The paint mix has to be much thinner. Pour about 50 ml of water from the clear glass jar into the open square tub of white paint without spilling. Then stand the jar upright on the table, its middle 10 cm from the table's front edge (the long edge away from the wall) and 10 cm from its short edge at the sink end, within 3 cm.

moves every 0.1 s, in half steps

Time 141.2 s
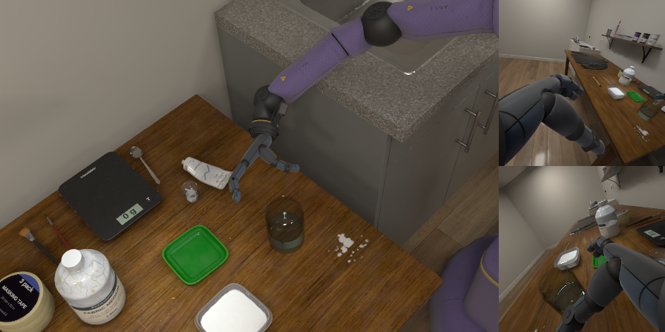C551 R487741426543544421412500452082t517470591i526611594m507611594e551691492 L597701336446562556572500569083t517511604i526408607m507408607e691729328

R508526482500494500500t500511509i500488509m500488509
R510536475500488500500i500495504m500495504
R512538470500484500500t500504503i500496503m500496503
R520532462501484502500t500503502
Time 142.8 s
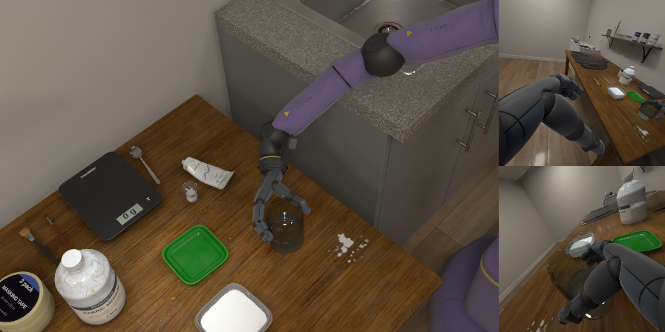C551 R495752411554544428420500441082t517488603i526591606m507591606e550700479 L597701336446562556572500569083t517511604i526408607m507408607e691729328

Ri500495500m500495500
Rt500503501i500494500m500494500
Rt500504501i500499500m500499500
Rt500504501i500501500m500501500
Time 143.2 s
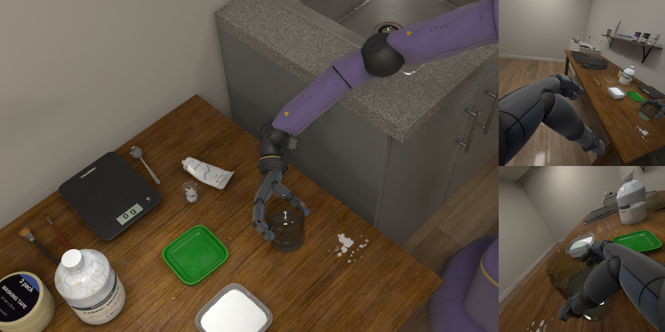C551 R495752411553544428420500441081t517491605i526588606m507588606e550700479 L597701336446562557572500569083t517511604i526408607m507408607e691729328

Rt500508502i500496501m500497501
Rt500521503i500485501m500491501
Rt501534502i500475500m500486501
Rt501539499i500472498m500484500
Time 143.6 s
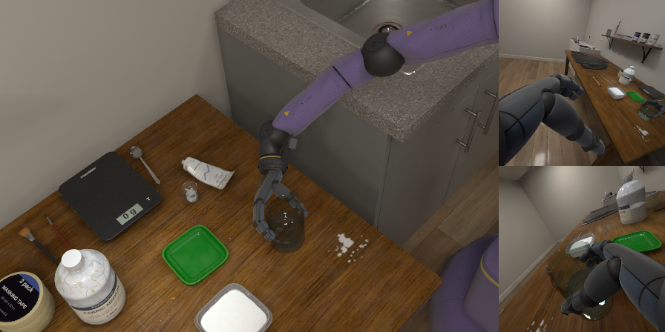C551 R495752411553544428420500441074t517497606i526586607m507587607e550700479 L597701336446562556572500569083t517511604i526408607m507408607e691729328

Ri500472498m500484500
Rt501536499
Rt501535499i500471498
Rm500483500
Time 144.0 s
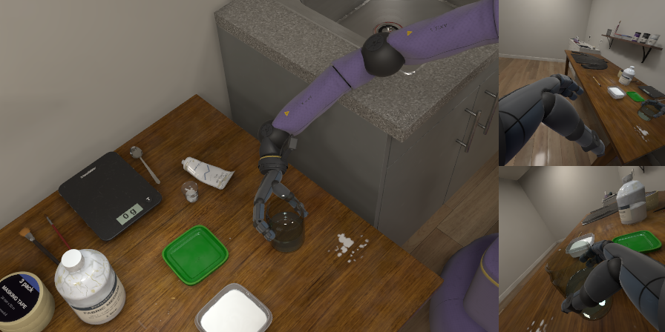C551 R495752411553544428420500441073t517498606i526587607m507587607e550700479 L597701336446562556572500569083t517511604i526408607m507408607e691729328

hold
R501486497
R499472496
R489456489498508501500
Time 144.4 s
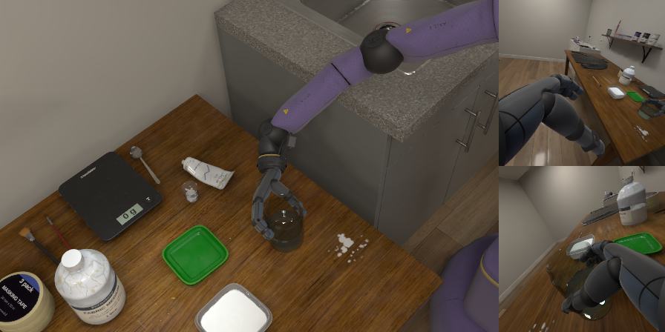C551 R494749411553544427419500441073t517498606i526587607m507587607e550698480 L597702336446562557572500569083t517511604i526408607m507408607e691729328

R480448482500518500500
R474452478501526502500
R470460473502532506500
R470470473506532510500
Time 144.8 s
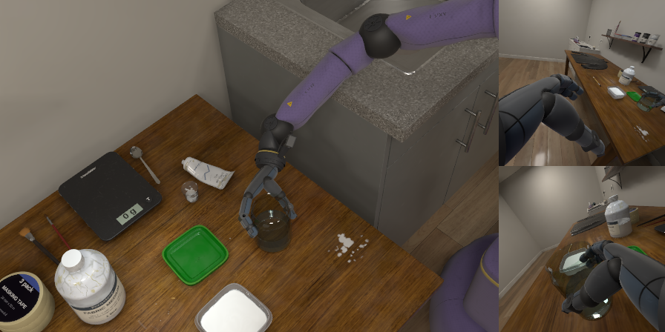C551 R487741405536546419409498459073t517498606i526587607m507587607e549694486 L597701336446562556572500569083t517511604i526408607m507408607e691729328

R472476472510532513500
R473480474512530515500
R475482473513530516500
R475484475515528516500
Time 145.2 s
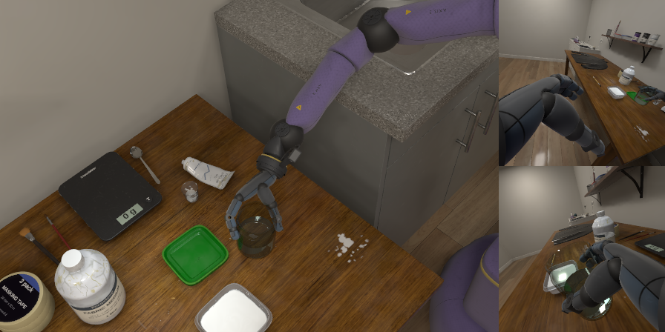C551 R480739399511556418403490480073t517498606i526587607m507587607e548690487 L597702336446562556572500569083t517511604i526408607m507408607e691729328

R477488475517526515500
R475488473517526517500
R477490475519526516500e482478460
R477490475523526515500
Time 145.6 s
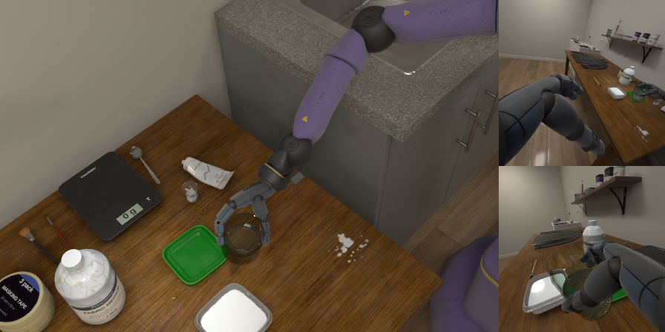C551 R473738393489567427402481497073t517498606i526586607m507587607e544684481 L597701336446562556572500569083t517511604i526408607m507408607e691729328

R478494476525526514500
R477494475525524514500
R477496475524522512500
R477496475524522512500
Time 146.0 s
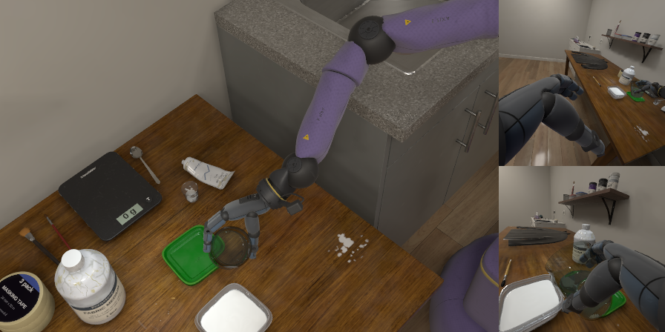C551 R467738388470577444405470510073t517498606i526586607m507587607e542681469 L597702336446562556572500569083t517511604i526408607m507408607e691729328

R480498476526522511500
R483500479524518508500
R486500482522514507500
R490498487517510504500
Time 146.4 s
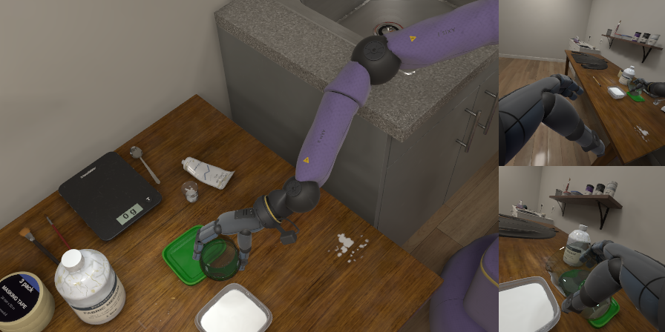C551 R462739384459583462409463516073t517498606i526586607m507587607e542682456 L597702336446562556572500569083t517511604i526408607m507408607e691729328

R496496491510508505500
R499494498505504502500
hold
R503494501
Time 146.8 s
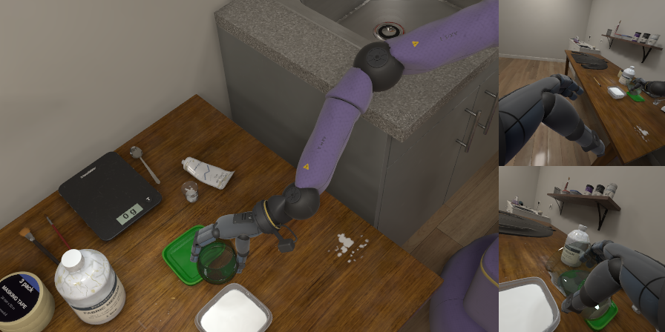C551 R461739384458584466409461517073t517498606i526586607m507586607e542682451 L597701336446562556572500569083t517511604i526408607m507408607e691729328

hold
hold
R508496499508500503500t500534499
R511500496515500505500
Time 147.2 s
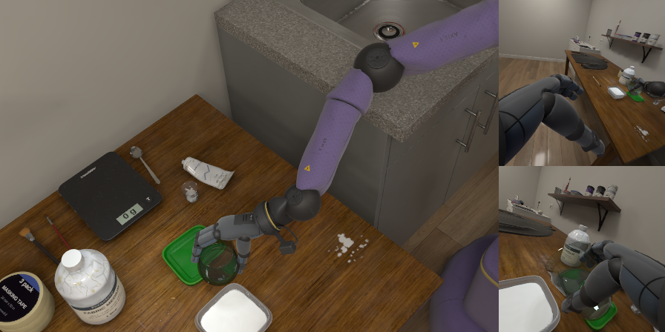C551 R462740383457585469410459515073t517498606i526586607m507586607e542683451 L597701336446562556572500569083t517511604i526408607m507408607e691729328

R509504496524500508500
R506504500533500508500e506500459
R504502499538500509500
R503498497538500509500
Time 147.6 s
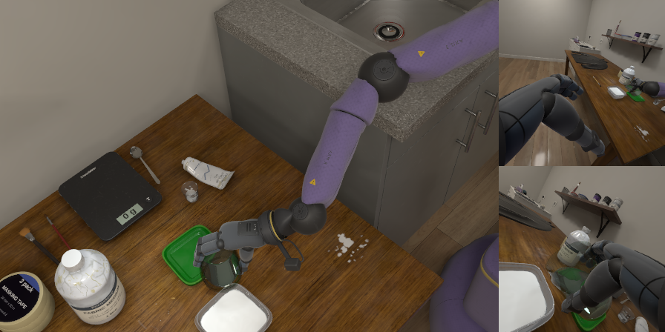C551 R462742383451587490413451504073t517498606i526586607m507586607e544683444 L597702336446562556572500569083t517511604i526408607m507408607e691729328

R506496498538500509500
R507490497536500510500
R506486498526500507500
R506486498517502504500
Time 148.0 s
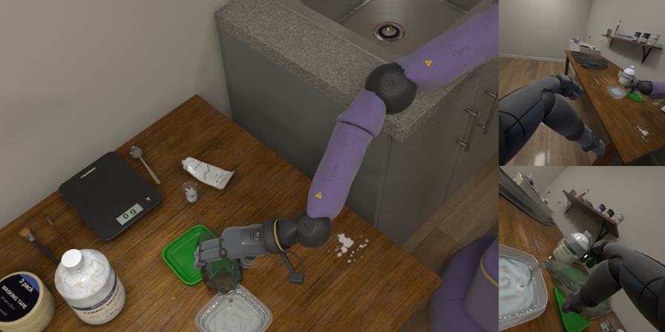C551 R462741383447584509416447493073t517498606i526586607m507586607e546683437 L597701336446562557572500569083t517511604i526408607m507408607e691729328

hold
R504492499503500501500
R503494501
hold
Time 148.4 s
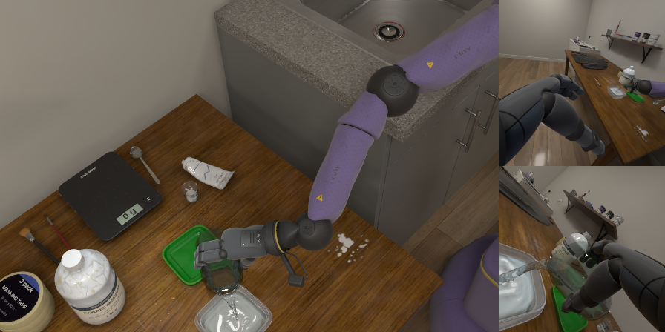C551 R462741383446583512416447492073t517498606i526586607m507586607e546683436 L597701336446562557572500569083t517511604i526408607m507408607e691729328

R503498503493500498500
R502502506484500498500
R503502507474500495500
R501498508467500492500
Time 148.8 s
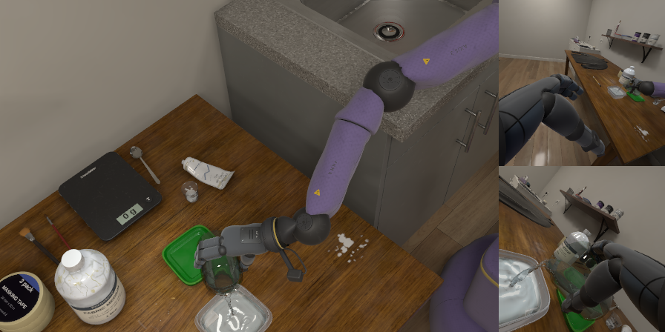C551 R462742383449586499414449500073t517498606i526586607m507586607e545684439 L597702336446562557572500569083t517511604i526408607m507408607e691729328

R502492506462500491500e488494530
R502488506462500491500e490492530
R503484503462498491500e491496531
R503482503464500490500e494498528
